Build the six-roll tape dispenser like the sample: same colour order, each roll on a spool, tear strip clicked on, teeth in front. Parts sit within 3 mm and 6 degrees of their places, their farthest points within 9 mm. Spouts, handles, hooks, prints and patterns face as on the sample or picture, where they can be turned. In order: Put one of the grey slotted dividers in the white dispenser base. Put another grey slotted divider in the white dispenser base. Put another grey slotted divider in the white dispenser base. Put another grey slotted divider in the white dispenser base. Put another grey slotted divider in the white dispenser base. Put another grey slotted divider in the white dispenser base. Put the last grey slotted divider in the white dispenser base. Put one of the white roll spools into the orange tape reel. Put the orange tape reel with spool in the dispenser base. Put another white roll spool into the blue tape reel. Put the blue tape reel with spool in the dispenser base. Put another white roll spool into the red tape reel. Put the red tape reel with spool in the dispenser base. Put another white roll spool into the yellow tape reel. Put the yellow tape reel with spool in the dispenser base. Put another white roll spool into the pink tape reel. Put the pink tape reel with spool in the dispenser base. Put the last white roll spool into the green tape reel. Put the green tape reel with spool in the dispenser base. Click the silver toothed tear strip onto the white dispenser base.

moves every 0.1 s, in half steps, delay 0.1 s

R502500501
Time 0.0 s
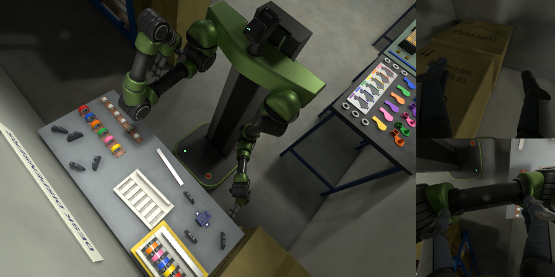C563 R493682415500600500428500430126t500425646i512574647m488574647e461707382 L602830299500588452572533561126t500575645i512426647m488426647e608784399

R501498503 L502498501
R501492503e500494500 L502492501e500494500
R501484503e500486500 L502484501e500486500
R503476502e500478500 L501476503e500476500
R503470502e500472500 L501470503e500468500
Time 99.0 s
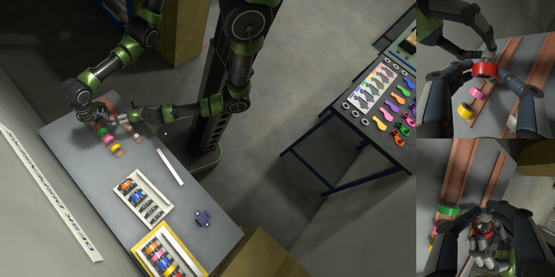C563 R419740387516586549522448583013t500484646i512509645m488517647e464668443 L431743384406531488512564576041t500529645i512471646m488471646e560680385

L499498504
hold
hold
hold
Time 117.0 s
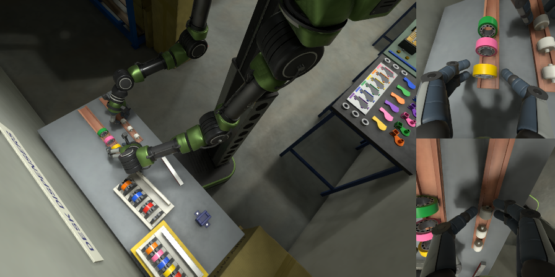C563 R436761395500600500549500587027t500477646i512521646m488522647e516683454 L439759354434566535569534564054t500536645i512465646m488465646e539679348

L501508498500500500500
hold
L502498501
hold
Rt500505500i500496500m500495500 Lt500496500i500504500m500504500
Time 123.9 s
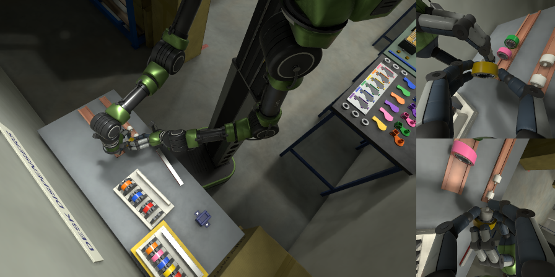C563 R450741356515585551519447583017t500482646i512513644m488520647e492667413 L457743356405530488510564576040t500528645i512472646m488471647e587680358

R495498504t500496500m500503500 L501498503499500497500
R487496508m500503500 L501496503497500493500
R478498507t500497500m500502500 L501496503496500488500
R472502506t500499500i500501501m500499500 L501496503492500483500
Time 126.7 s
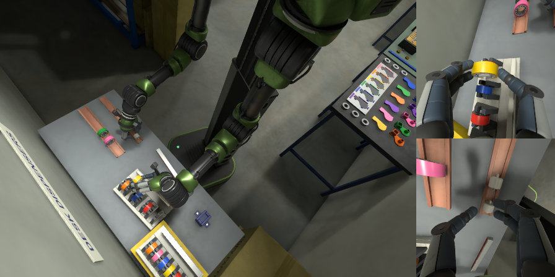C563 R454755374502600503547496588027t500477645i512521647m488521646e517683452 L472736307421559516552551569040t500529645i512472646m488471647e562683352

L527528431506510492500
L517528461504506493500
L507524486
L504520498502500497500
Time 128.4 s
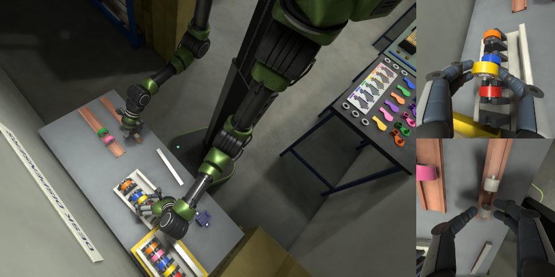C563 R455759376500600500549500587027t500477645i512521647m488521646e519683455 L477745293426562526560543567040t500529645i512472646m488471647e553680337

L500528500512500489500
L500530500513500487500
R502500501 L500526500
L502520501
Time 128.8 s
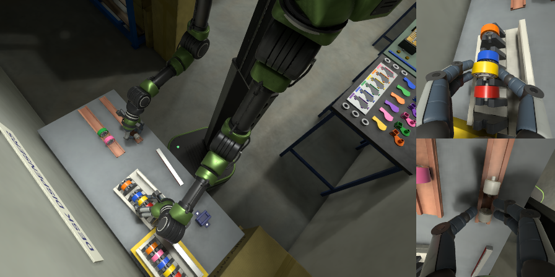C563 R455762376500600500550499587027t500477645i512521647m488521646e518683454 L477750293430564531562535570040t500529645i512472646m488471647e549678332

L503510502501500498500
hold
hold
L501498503
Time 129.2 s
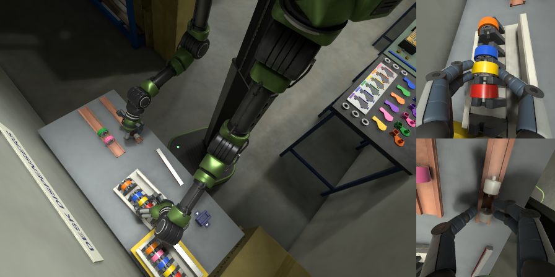C563 R455762376500600500550499587027t500477645i512521647m488521646e518683454 L477753293431565532563533570040t500529645i512472646m488471647e548677329

hold
Rt500504500i500496500m500497500 Lt500489498i500509498m500510498
R502500501t500505500i500495500m500496500 Lt500496499i500503499m500503499
R502502501t500505500i500495500 L503494502t500501500i500499500m500499500
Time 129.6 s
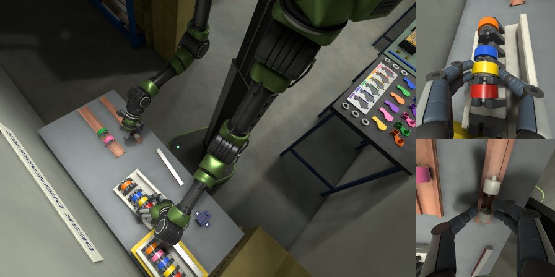C563 R455762376500600500550499587026t500478645i512521647m488521646e518683454 L477753293431565532563533570040t500529645i512472646m488471647e548677329

Rt500505500i500495500m500496500 L505486503499500502500t500502500i500498500m500498500
R501500503t500501500i500496500m500496500 L508474506495500504500t500503500i500497500m500497500
Rt500502499i500499499m500499499 L511460509488500511500t500504500i500496500m500496500
Rt500505498i500498499m500496499 L509450518483500515500t500505500i500495500m500495500
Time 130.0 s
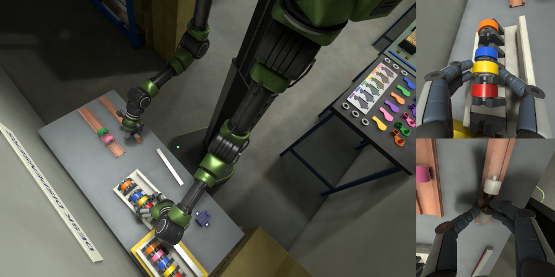C563 R455762376500600500550500587017t500482646i512515647m488518647e518683454 L478751293431565531563534570045t500531645i512470646m488469647e549678331

Rt500509497i500496498m500494498 L489452541
R501498503t500508497 L466464566494502506500m500498500
R501490503i500496499m500493498 L446480589500502500500
R501482503m500492498 L435492601501504498500
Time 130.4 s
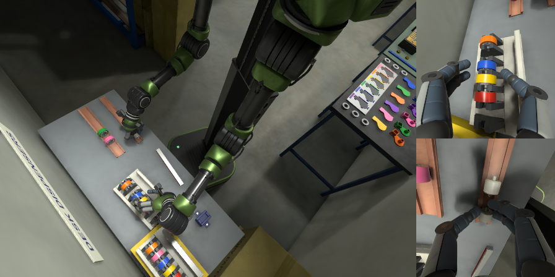C563 R455762376500600500550500587014t500484645i512512645m488518646e518683454 L476743298427563527561543567053t500536645i512465646m488465647e554681341

R494472506499502502500t500506498 L432498606502502497500t500501500
R486464510499504502500m500491497 L432500606502502497500
R465450520499508502500 L432502606504502498500
R448438531499512502500 L432504606504504498500
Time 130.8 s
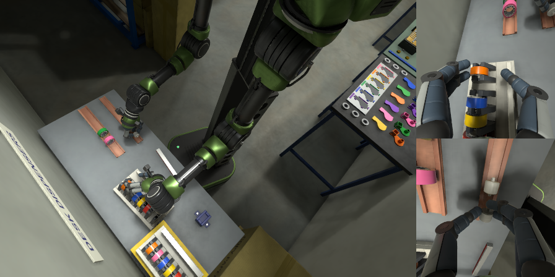C563 R454758377500600500550500586012t500485644i512509645m488519647e519683455 L464743316428564528563541566054t500536645i512465646m488465647e555682347

R435428548502514501500 L432506606504504498500
R432424563506516499500 L432508606
R436424578514512497500 L432510606502502497500
R443428585522508493500 L433512604502502497500
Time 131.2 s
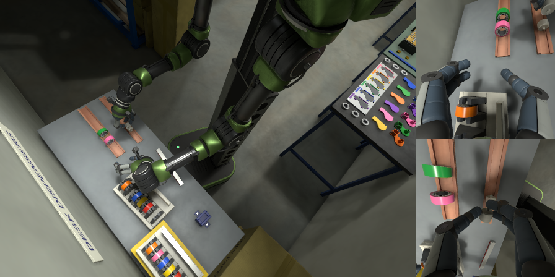C563 R444747384500600501557500582012t500485644i512509645m488519647e518683455 L452744334430565530565539566054t500537645i512465646m488465647e552682349

R446436582529500486500 L433512604504504498500
R441442567534494482500 L434516603504504498500
R433446539536488478500 L438522596502504497500
R424446509534484477500 L445526583502502497500
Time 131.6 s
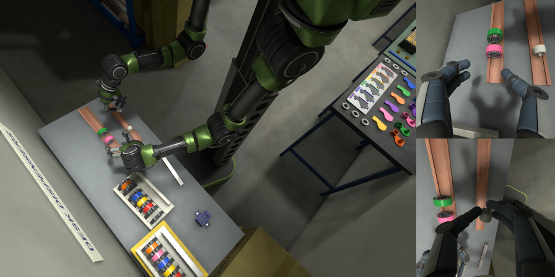C563 R434735398506599515558484580012t500485644i512509645m488519647e512682451 L440747353432566533566536565054t500537645i512465646m488465647e545681349

R418444475533478476500 L461526563
R423446446530474477500t500505499m500490497 L476520539
R453464416525470481500 L489510519
R489490401520470484500
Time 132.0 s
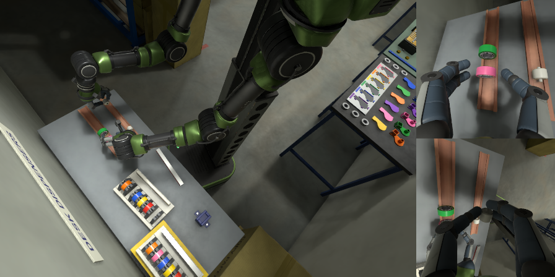C563 R420726396517592536544461581012t500484644i512509645m488519647e491676438 L432751365433567534567535565054t500537645i512465646m488465647e537679350

R525518404514472490500
R546534420507476493500 L504498501
R547536445503484495500
R535528466501490498500
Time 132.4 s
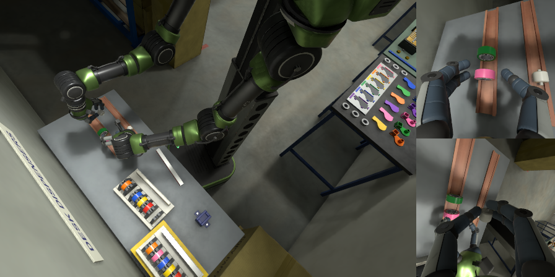C563 R420727380517586548527449582012t500484645i512509645m488518647e482668424 L431752366433566534567535565054t500537645i512465646m488465647e537678351

R518516483
R509506494
hold
Rt500506498i500499500m500489496
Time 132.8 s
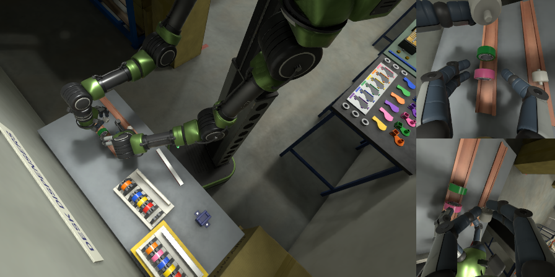C563 R425731376516585549523448582012t500484645i512509645m488518647e483667422 L432752366433566534567535565054t500537645i512465646m488465647e537678351

hold
hold
hold
hold
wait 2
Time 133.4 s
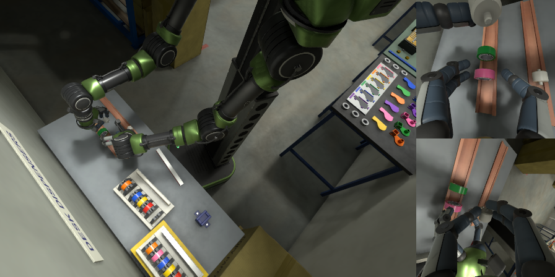C563 R425731376516586549523448583012t500484645i512508645m488518647e483668422 L432752366433566534567535565054t500537645i512465646m488465647e537678351

L501508498500502500500
L498518496
L494528494
L492534494501502498500
L493534493
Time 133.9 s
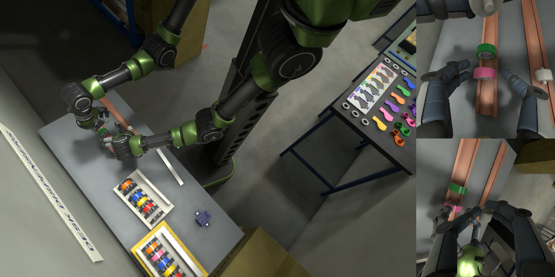C563 R425731376516586549523448583012t500484645i512508645m488518647e483668422 L431755365434566534568535565054t500537645i512465646m488465647e534678350

L493526493
L498516496
hold
hold
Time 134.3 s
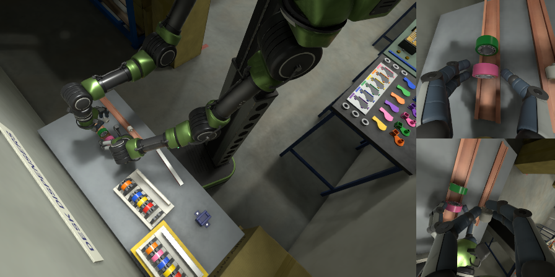C563 R425731376516586549523448583012t500484645i512508645m488518647e483668422 L429760364434567535569534564054t500537645i512465646m488465647e529675348

L502498501
hold
Lt500496500i500504500m500504500
L502500501t500495500i500505500m500505500
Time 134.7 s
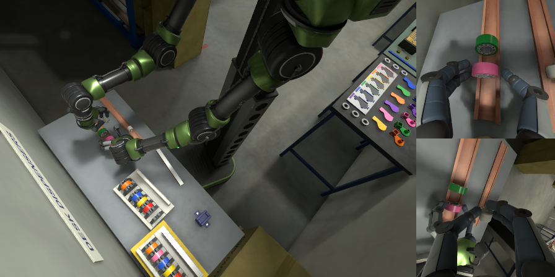C563 R425731376516586549523448583012t500484645i512508645m488518647e483668422 L429760364434567535569534564054t500537645i512465646m488465647e528675348

L502502501m500505500
Lt500495500i500505500m500505500
Lt500495500i500505500m500505500
L502498501t500495500i500505500m500505500
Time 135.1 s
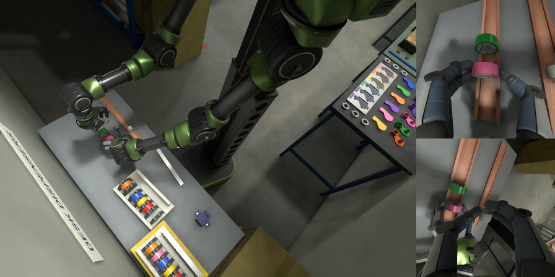C563 R425731376516586549523448583012t500484645i512508645m488518647e483668422 L429761364434567535569534564044t500531645i512470647m488470647e528675348

L502496501t500498500i500501500m500502500
L502488501t500495499i500504499m500504499
R503500499 L504478501499498502500t500492497i500506498m500506498
R509502494 L519472496499492509500
R519506486 L539472492497486515500t500491498i500507499m500508499
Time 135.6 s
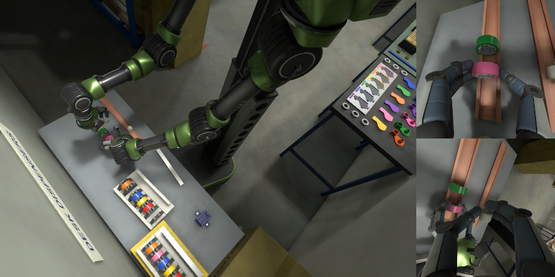C563 R425731376516586549523448583012t500484645i512508645m488518647e483668422 L429759364434567535569534564041t500530645i512471647m488471647e529676349

R539514471 L562472486497478522500m500508499
R558520457 L574472482494472527500
R572528442 L581472479493470529500
R577530438 L581472479492468531500
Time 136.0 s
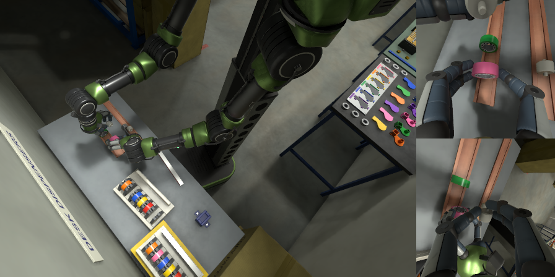C563 R430734371516586549523448583012t500484645i512508645m488518647e485668420 L437754361424560526557542571041t500529645i512471647m488471647e549681352

R571528444 L580472481492468531500
R559524455 L580472481489468531500
R546516471498500499500 L579472483487470530500
R535510483 L573474484487470527500
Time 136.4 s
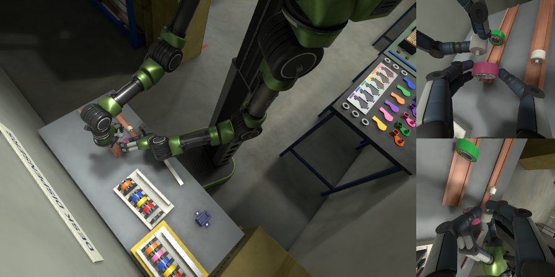C563 R442739361515585550523448582012t500484645i512508645m488518647e489667416 L451749357411546507534554577041t500530645i512471647m488471647e573682358

R522504493 L549476492488476521500
L518476502490482515500
R502500501 L491480511493490510500
L478486512
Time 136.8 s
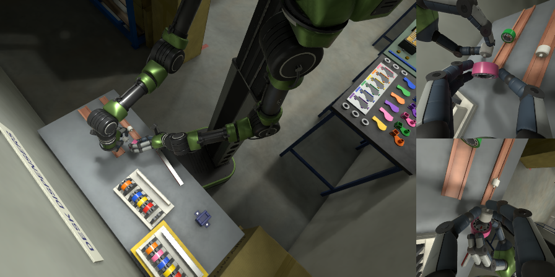C563 R447740358516586549522448583012t500484645i512508645m488518647e491667415 L460745354406533490514563576041t500530645i512471647m488472647e588680360

L482492509
hold
L499498504
hold
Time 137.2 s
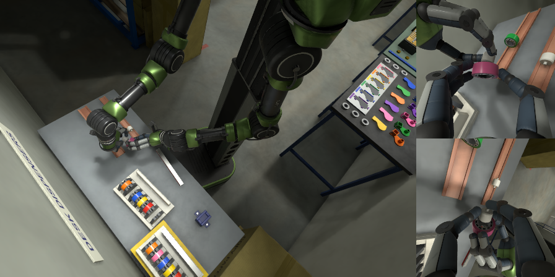C563 R446740358516586549522448583012t500484645i512508645m488518647e491667415 L457743356406531488511564576041t500530645i512471647m488472647e587680358

hold
hold
hold
hold
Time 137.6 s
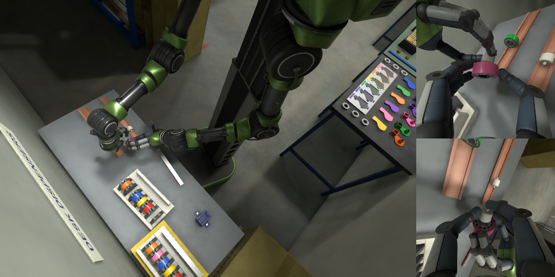C563 R447740358516586549522448583012t500484645i512508645m488518647e491667415 L457743356406531488511564576041t500530645i512471647m488472647e587680358

hold
R506498499501498498500
R512500496499496497500 L503498502
R515500496
R515500496
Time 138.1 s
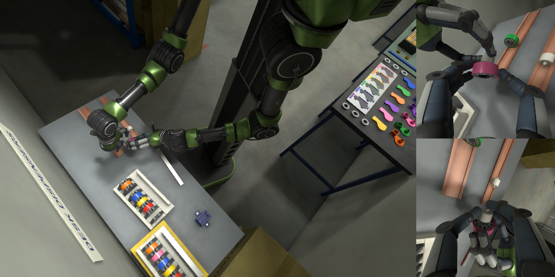C563 R447740358516585549521448583012t500484645i512508645m488518647e491667415 L457743356406531488511564576041t500530645i512471647m488472647e587680358

R513500494
R513502494
hold
hold
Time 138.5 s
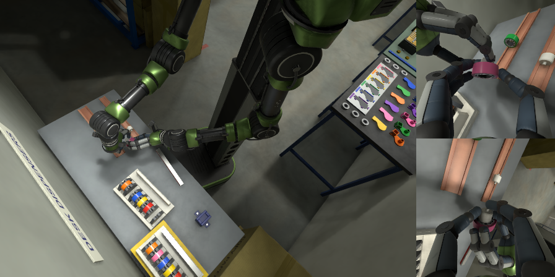C563 R449741357516586549520448583012t500484645i512508645m488518647e492667414 L457743356406531488511564576041t500530645i512471647m488472647e587680358

hold
hold
Rt500503499m500494498 Lt500487497i500511497m500511497
R503496502t500499500m500499500 L501496503t500485497i500512497m500513497
Rt500498500i500502500m500502500 Lt500485496
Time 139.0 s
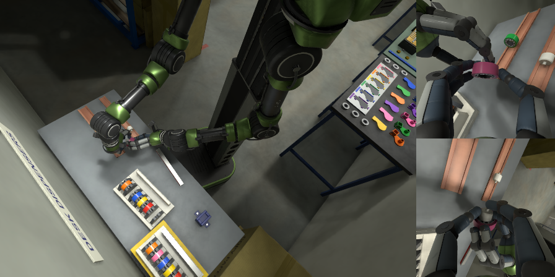C563 R450741356516586549520448583012t500484645i512508645m488518647e492667414 L457743356406531488511564576040t500529645i512472647m488472647e587680358

Rt500497500i500503500m500503500 Li500512497
Rt500497500i500505500m500504500
R501498503t500496500m500504500
R494498506i500503500m500504500 L502498501499500497500
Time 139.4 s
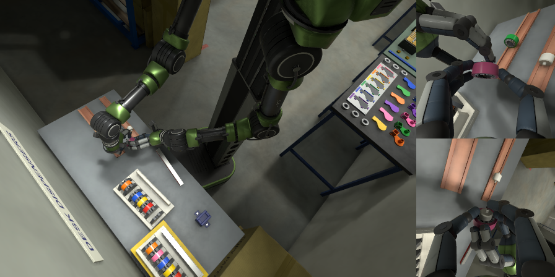C563 R450740356516586549520448583019t500481645i512512644m488521647e492667414 L457742356406531488511564576040t500529645i512472646m488472647e587680358

R486496507t500497500 L500498500497500493500
R477498509t500499500i500504501m500499500 L501496503496500488500
R473502504i500506501 L499496504492500483500
R473510494i500506502 L499496504492500480500
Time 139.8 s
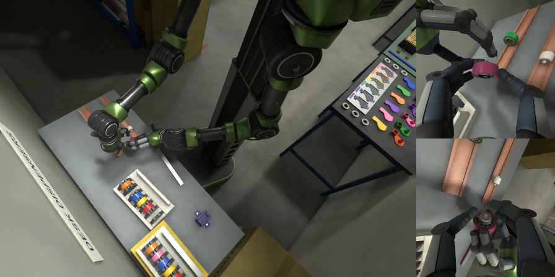C563 R447740357516586549520448583024t500478645i512515645m488523647e491667414 L457742356407535487514565575040t500529645i512472646m488472647e587680358

R476518486i500505501 L499496502492500480500
R487518484i500503501m500499500 L500496500492500480500
R498516484 L500496500493500481500
R508510488 L501496503494500484500
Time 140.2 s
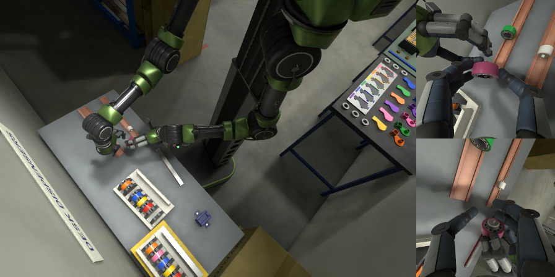C563 R443743355516585549520448583026t500478645i512520646m488522647e487663410 L457742356412546486523566571040t500529645i512472646m488472647e585681357

R512506493 L501496503494500487500
R512502496i500501500 L501498503495500489500
R511500498
R507498500
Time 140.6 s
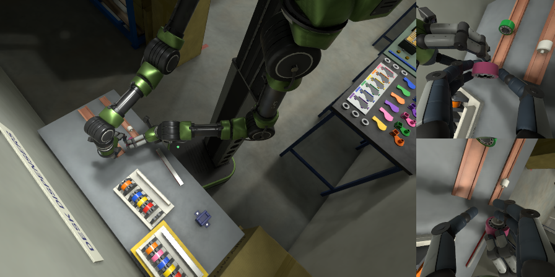C563 R445745353516585549520448583027t500478645i512521646m488522647e487661408 L457742356416552484528567569040t500529645i512472646m488472647e583681357

R503498502 L502498501
R494498506 L511498498
R485500512 L519496486501502498500
R477502523496502502500 L520484458504508498500
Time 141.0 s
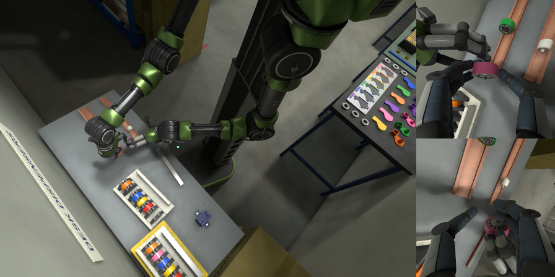C563 R445745353516586549520448583027t500478645i512522646m488522647e487662408 L458742355416552484528567569040t500529645i512472646m488472647e583681357

R477508538489506505500 L516472429508514496500
R488516554480510508500 L513470401513518494500
R502522566472514510500 L512476385514522493500
R511522574468516512500 L513484376516524491500
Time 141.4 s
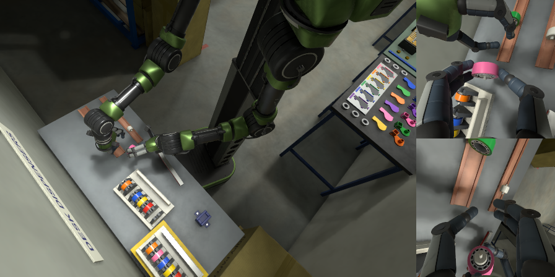C563 R441747359515589542525455586027t500478645i512522646m488522647e488666415 L461738343417555494536562570040t500529645i512472646m488472647e582681361

R514522577466518516500 L514492370516524491500
R516524578466518516500 L515498369514524490500
R516524578467518517500 L514504370515522488500
R515524575467518517500 L513510384512520489500
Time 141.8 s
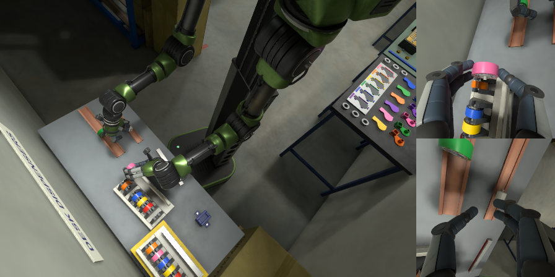C563 R443751372511597521537477590027t500478645i512522646m488522647e501678436 L463737321420559512550553569040t500529645i512472646m488472647e567683358

R516522570469518518500 L509516403511518491500
R513520559476514515500 L507520435507512493500
R511514545482510512500 L504522464504508493500
R507508526 L503522488
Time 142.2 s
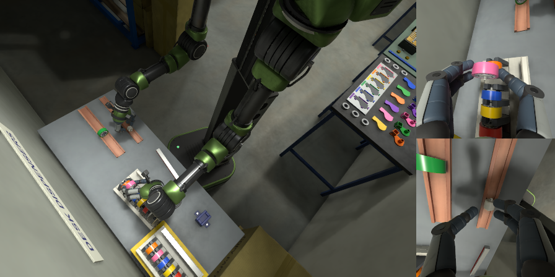C563 R446755383502600503547496588027t500478645i512522646m488522647e515682452 L464740305425562524559546567040t500529645i512472646m488472647e554681344

L502520497502500497500
hold
L500506500
L499500502498500499500
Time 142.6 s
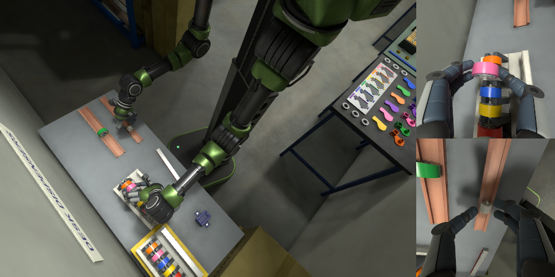C563 R446756385500600500549500587027t500478645i512522646m488522647e519683456 L465744304426563525560544567040t500529645i512472646m488472647e551681341

hold
hold
L503498502
hold
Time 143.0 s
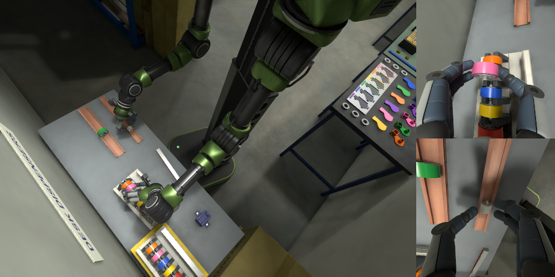C563 R446756385500600500549500587027t500478645i512522646m488522647e519683456 L464744304427563525560544567040t500529645i512472646m488472647e551681341

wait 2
R499506504 L502500501502500501500
R498514506 L501504503502502501500
R498520506 L502508501502502501500
R499524504 L502512501503502499500
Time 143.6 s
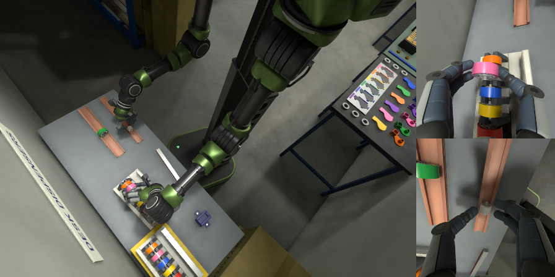C563 R446757385500600501549499587027t500478645i512522646m488522647e519683455 L465744304426563525560544567040t500529645i512472646m488472647e551681341

R501524503 L502518501505500496500
R501520503 L502524501510500492500
R502512501 L500528500512500489500
R502506501 L500528500513500487500
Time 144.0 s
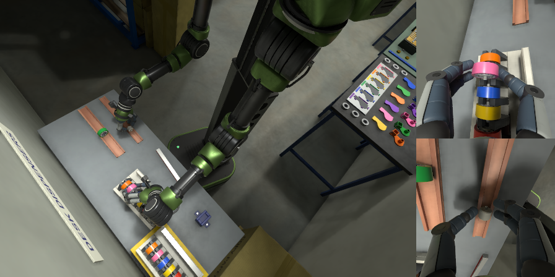C563 R446761386500600501549499587027t500478645i512522646m488522647e518683455 L465747304428563528562541568040t500529645i512472646m488472647e549680338

L500526500
L502520501
L501512503501500498500
L502504504
